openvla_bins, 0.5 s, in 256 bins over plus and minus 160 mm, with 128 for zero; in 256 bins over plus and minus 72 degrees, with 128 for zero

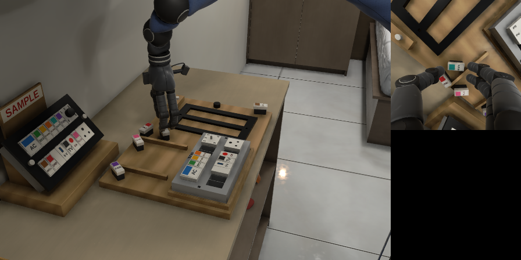R -95 -35 1187, 1 84 54, 36 50 -79, 50, tips 0 -37 177, 15 35 178, -15 36 178. Base. Camera 697, -1 -84 -54

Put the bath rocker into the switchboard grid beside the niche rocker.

128 147 140 128 128 128 66 128 132 128 128 124 128 128 124 128 128 128 128
